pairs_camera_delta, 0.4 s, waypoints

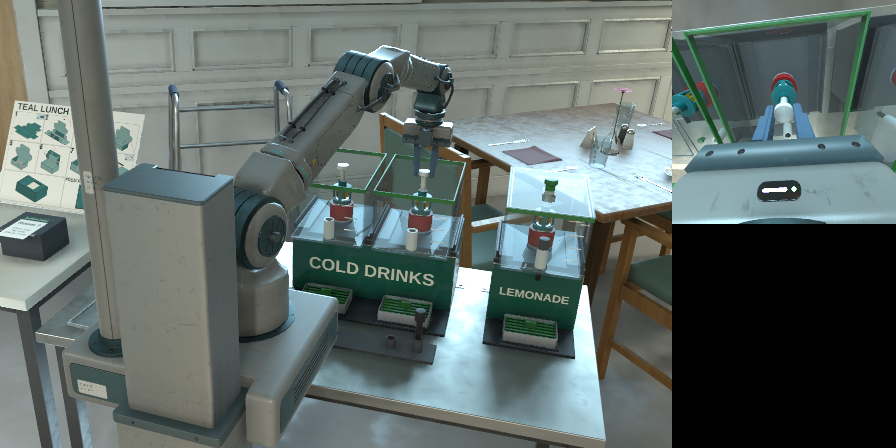R 212 -126 1698, -3 90 43, 96 14 -22, 26. Base. Camera 1620, 3 -91 -42

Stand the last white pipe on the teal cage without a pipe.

position x=+0 y=+13 z=+6 rotation rx=-0.2 ry=+0.0 rz=+0.1 grip=-26 | base forward=+0 left=+0 turn_left=+0.0
